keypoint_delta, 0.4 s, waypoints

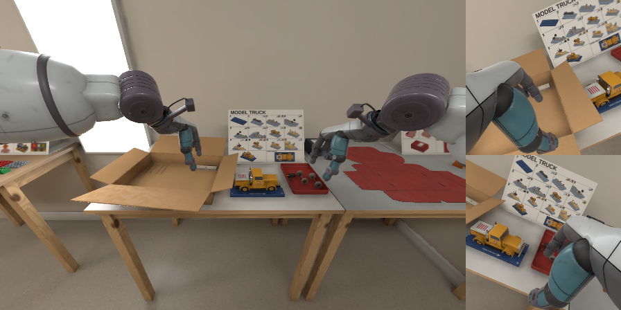R 272 269 434, -21 98 0, 0 0 100, 46, tips 21 13 153, 21 104 155, 9 55 93. L -125 266 481, 22 98 0, -2 1 -100, 46, tips 22 -13 153, 21 -103 155, 9 -54 93. Base. Head 0 28. Camera 469, 0 47 88, 100 0 0

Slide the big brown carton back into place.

R499500500501500500501500500t500500500i500500500m500500499 L497493476498499495496500504t500500500i500500500m500500500 B500500500
